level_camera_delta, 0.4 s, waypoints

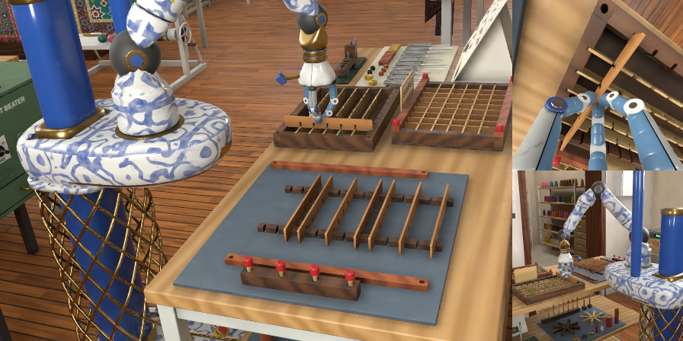R 91 607 1516, 0 100 -3, 38 3 93, 0, tips 0 -11 146, 5 4 145, -5 4 146. Base. Camera 671, -5 44 90, 99 12 0

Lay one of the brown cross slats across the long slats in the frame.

R499504501500500500506t500516491i482489487m518489486
